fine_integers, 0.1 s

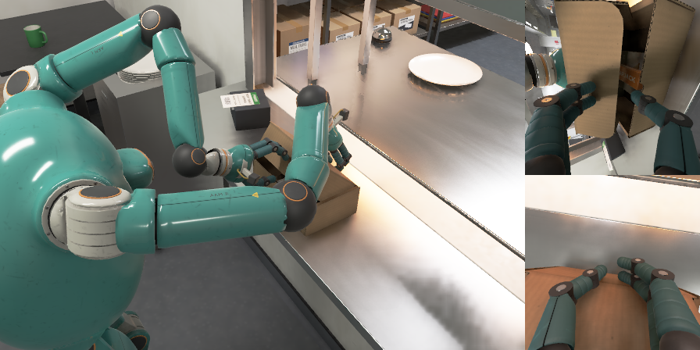R 639 -106 982, 40 8 -91, 20 -98 0, 14, tips 0 -16 145, 12 15 146, -12 15 147. L 464 -103 1036, 90 0 -44, -44 -1 -90, 49, tips 0 35 145, 12 -31 145, -12 -32 145. Base. Camera -38 -872 1737, 41 67 -62, 85 -52 -1
63892,-10582,98180,-30200,-2982,-6376,1395,0,-1626,14518,1152,1458,14623,-1151,1500,14669,46424,-10335,103587,-15378,15304,-9656,4901,0,3475,14465,1151,-3121,14538,-1151,-3151,14538,0,0,0

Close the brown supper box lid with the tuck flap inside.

63625,-10514,97895,-30203,-2940,-6357,1530,0,-1861,14572,1151,1466,14619,-1151,1259,14592,46726,-10325,102806,-16147,16090,-8994,5510,0,3187,14491,1152,-3954,14460,-1152,-3966,14459,-9,-6,2
